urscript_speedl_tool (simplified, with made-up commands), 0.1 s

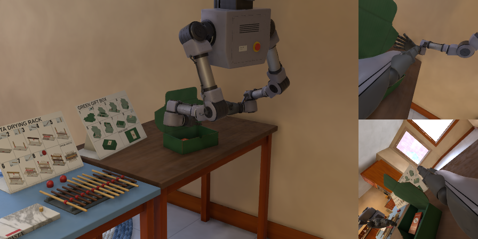R 226 740 2731, -56 0 -83, -83 -1 56, 29, tips 56 104 75, 30 143 97, 5 153 102, -20 145 98, -44 122 85. L 158 737 2455, 94 34 -6, -10 10 -99, 28, tips 55 -104 74, 30 -140 101, 5 -154 102, -20 -145 97, -44 -122 85. Base. Camera 1707, 0 28 96, 100 0 0

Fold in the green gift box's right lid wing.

right: speedl(in_tool([0.000, 0.000, 0.000, 0.00, 0.00, 0.00]), a=5)
right: rq_move(178)
right: set_thumb([0.000, 0.000, 0.000])
right: set_index([0.000, 0.000, 0.000])
right: set_middle([0.000, 0.000, 0.000])
right: set_ring([0.000, 0.000, 0.000])
right: set_little([0.000, 0.000, 0.000])
left: speedl(in_tool([0.000, 0.000, 0.000, 0.00, 0.00, 0.00]), a=5)
left: rq_move(180)
left: set_thumb([0.000, 0.000, 0.000])
left: set_index([0.000, 0.000, 0.000])
left: set_middle([0.000, 0.000, 0.000])
left: set_ring([0.000, 0.000, 0.000])
left: set_little([0.000, 0.000, 0.000])
set_base([0.006, 0.003, 0.02])
